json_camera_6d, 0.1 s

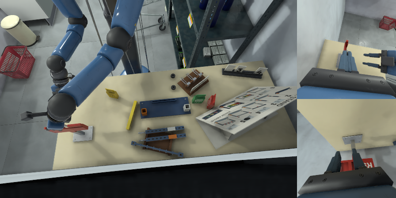R -419 38 784, 4 90 43, 100 -6 3, 36. L -395 101 618, -59 36 72, -10 -92 39, 3. Base. Camera 848, -6 -38 -92
{"right": {"position": [-0.419, 0.038, 0.784], "rotation": [-0.054, -0.428, 0.902, 0.998, -0.058, 0.033], "gripper": 0.036}, "left": {"position": [-0.395, 0.101, 0.618], "rotation": [-0.804, -0.157, -0.573, -0.095, -0.918, 0.385], "gripper": 0.003}, "base": [0.000, 0.000, 0.000]}

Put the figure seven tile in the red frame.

{"right": {"position": [-0.419, 0.037, 0.784], "rotation": [-0.054, -0.428, 0.902, 0.998, -0.058, 0.032], "gripper": 0.036}, "left": {"position": [-0.394, 0.102, 0.618], "rotation": [-0.805, -0.157, -0.573, -0.095, -0.918, 0.386], "gripper": 0.000}, "base": [0.000, 0.000, 0.000]}
